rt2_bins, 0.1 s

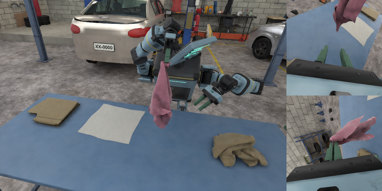R 613 -50 1306, 76 1 -65, -64 -9 -76, 3. L 557 147 1042, 37 -69 -62, -86 -50 4, 39. Base. Camera 1420 2 1588, -84 -17 -51, -21 98 2

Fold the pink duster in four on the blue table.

0 128 128 128 128 128 128 255 126 124 129 129 129 140 164 128 128 128
